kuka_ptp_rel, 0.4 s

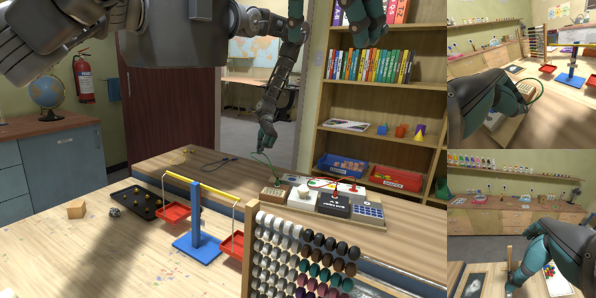R joints 59 46 -36 105 -123 82 -120, 616 -205 565, 10 44 -89, 98 -19 1, 96, tips 15 -12 123, 21 106 124, 4 106 125, -13 107 122. L joints -7 92 -90 117 66 44 0, 90 323 147, 1 -45 -89, -94 31 -17, 0, tips 15 -39 125, 16 -53 126, 7 -45 63, -11 -43 55. Torso joints 570. Base. Camera 801 -549 539, -69 64 -33, 68 74 2

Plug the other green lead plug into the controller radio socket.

L: PTP_REL {A1 -2.85, A2 2.53, A3 -4.16, A4 7.89, A5 17.36, A6 11.31, A7 -4.39}
